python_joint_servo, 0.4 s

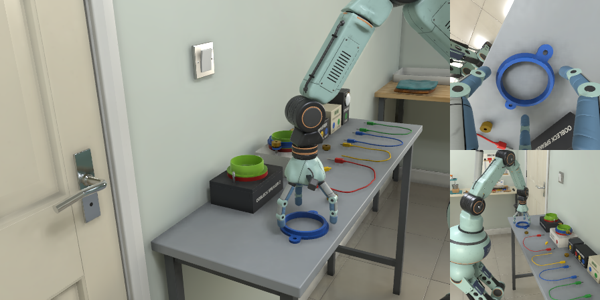R joints -57 34 110 -14 33 43, 229 402 38, 0 0 -100, 90 44 0, 125, tips 0 -70 147, 61 35 147, -61 36 147. Torso joints 250. Base. Camera -485 1140 566, 77 -55 -33, -60 -80 -5
arm.servo_j([-0.999, 0.586, 1.912, -0.243, 0.569, 0.746])
arm.gripper.move(0.125)
arm.move_thumb(0.000, -0.070, 0.147)
arm.move_index(0.061, 0.035, 0.147)
arm.move_middle(-0.061, 0.036, 0.147)
torso.move(0.250)
base.move(0.000, 0.000, 0.000)

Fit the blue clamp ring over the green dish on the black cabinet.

arm.servo_j([-0.993, 0.627, 1.908, -0.258, 0.530, 0.759])
arm.move_index(0.061, 0.036, 0.147)
